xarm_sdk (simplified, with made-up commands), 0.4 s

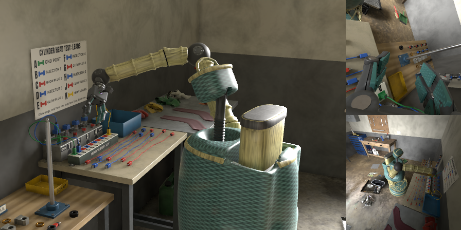R 633 89 1028, -41 67 -61, 40 74 54, 65. Base. Camera -654 1433 1561, 52 -81 -27, -84 -55 2
arm.set_servo_cartesian([633.3, 89.3, 1028.1, 138.6, -35.3, 178.2])
arm.set_gripper_position(490)
base.move(0.0, 0.0, 0.0)

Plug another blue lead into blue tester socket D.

arm.set_servo_cartesian([623.9, 92.7, 969.8, 142.9, -54.5, 159.7])
arm.set_gripper_position(487)
base.move(-0.1, 0.0, 0.0)
